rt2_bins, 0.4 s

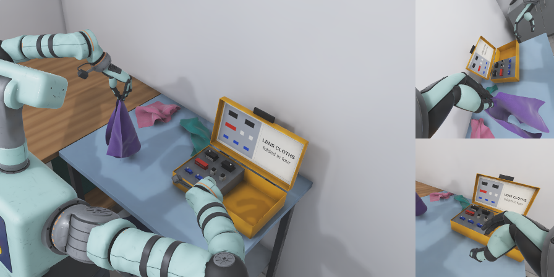R 432 -211 976, 0 56 -83, 100 1 0, 44, tips 13 11 104, 18 67 105, 3 68 105. L 479 148 1103, 0 0 -100, -72 69 0, 0, tips 13 -32 105, 18 -42 106, 4 -40 106. Base. Camera -219 -754 1910, 60 47 -65, 65 -76 6

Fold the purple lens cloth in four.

0 127 126 126 131 129 128 116 128 128 128 128 128 128 128 128 128 115 93 153 129 128 170 255 128 128 128 128 128 128 128 128 128 128 128 128
